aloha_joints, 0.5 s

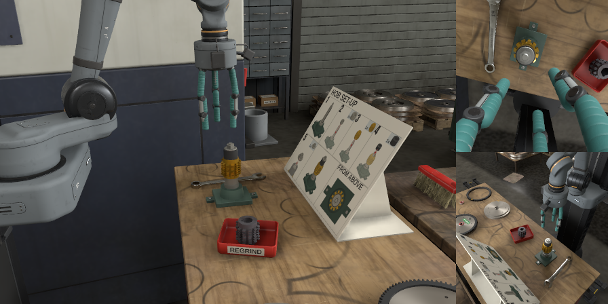R joints -38 23 8 109 -20 73 117, 476 181 236, 1 1 -100, 85 -53 1, 64. Torso joints 791. Base. Camera 352 -818 538, 13 92 -36, 99 -15 -2
[-0.670, 0.395, 0.146, 1.901, -0.352, 1.274, 2.044, 0.50, 0.791, 0.000, 0.000, 0.000]

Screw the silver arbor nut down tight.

[-0.637, 0.456, -0.132, 2.143, -0.377, 1.334, 1.930, 0.59, 0.791, 0.000, 0.000, 0.000]
